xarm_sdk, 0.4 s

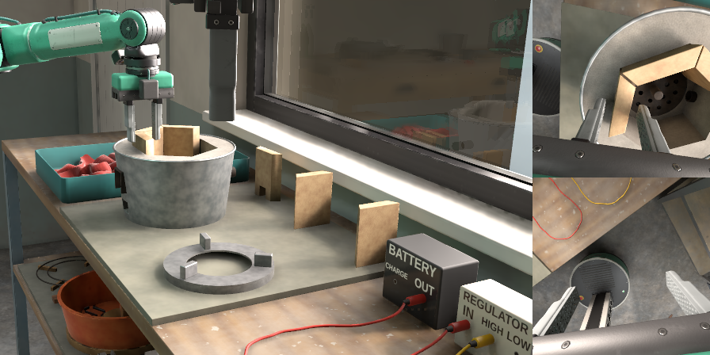R 496 -293 399, 0 0 -100, 0 -100 0, 110. L 354 485 183, 0 0 -100, 91 42 0, 40. Base. Camera 488 -933 507, 8 96 -28, 100 -7 3
right.set_servo_cartesian([496.3, -293.5, 399.0, -180.0, 0.1, 0.0])
right.set_gripper_position(850)
left.set_servo_cartesian([354.0, 485.4, 183.2, 179.8, 0.0, 114.7])
left.set_gripper_position(311)
base.move(0.0, 0.0, 0.0)

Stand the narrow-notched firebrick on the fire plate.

right.set_servo_cartesian([496.3, -293.5, 399.1, -179.9, 0.2, 0.0])
left.set_servo_cartesian([396.2, 506.9, 228.9, 179.8, 0.0, 115.6])
left.set_gripper_position(343)
